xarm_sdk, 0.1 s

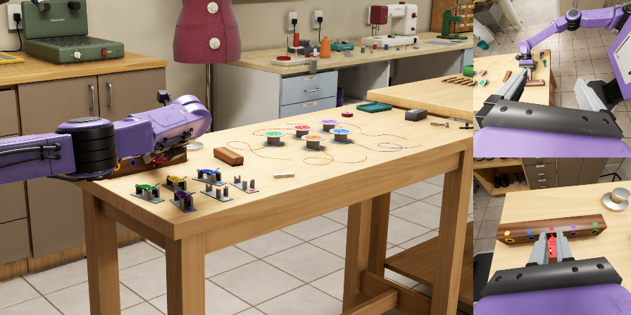R 674 9 44, 6 81 -59, 99 1 12, 19. L 452 185 371, 10 -81 -58, -94 10 -31, 94. Camera -116 -1246 486, 61 73 -29, 77 -64 1
right.set_servo_cartesian([673.7, 9.0, 44.1, 168.8, -53.3, 99.5])
right.set_gripper_position(171)
left.set_servo_cartesian([451.7, 184.7, 371.0, -151.7, -49.0, -118.2])
left.set_gripper_position(850)

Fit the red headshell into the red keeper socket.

right.set_servo_cartesian([674.1, 10.9, 44.0, 168.8, -53.3, 99.5])
right.set_gripper_position(262)
left.set_servo_cartesian([451.8, 184.7, 371.0, -151.7, -49.0, -118.2])
